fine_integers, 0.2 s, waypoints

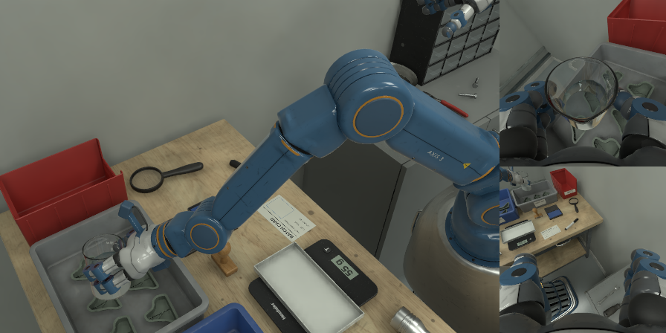R 391 -83 376, 40 70 -59, 85 -53 -5, 115, tips 0 -72 116, 15 70 117, -15 70 117. L 365 744 162, 54 65 -53, 64 -73 -25, 62, tips 0 43 116, 16 -42 117, -15 -41 118. Camera -191 842 874, 59 -42 -69, -58 -82 0
39112,-8321,37647,-21527,-11565,-10485,11460,0,-7163,11576,1531,7044,11744,-1531,7044,11744,36489,74449,16207,-22611,-6772,-10896,6227,0,4336,11559,1553,-4209,11735,-1491,-4094,11758

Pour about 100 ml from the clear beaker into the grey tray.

39076,-8359,37674,-21524,-11564,-10489,11460,0,-7162,11576,1531,7043,11744,-1531,7043,11744,36315,74507,15783,-22498,-5794,-9465,4816,0,3126,11290,1526,-3200,11550,-1365,-3098,11609
